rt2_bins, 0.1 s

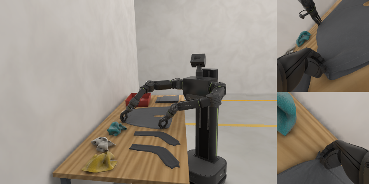R 664 -407 12, 0 0 -100, 56 -83 0, 0, tips 14 42 99, 17 52 104, 4 52 103, -11 54 102, -23 56 92. L 553 -37 12, 0 0 -100, -56 83 0, 0, tips 14 -39 100, 18 -51 104, 3 -52 103, -11 -52 102, -23 -54 92. Base. Camera 1767 953 676, -67 -70 -22, -71 70 -6

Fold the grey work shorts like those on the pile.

0 128 129 128 128 128 128 255 128 128 128 128 127 128 128 127 128 128 128 128 128 127 128 128 127 128 128 128 128 255 128 128 128 128 129 128 128 129 128 128 128 128 128 129 128 128 128 128
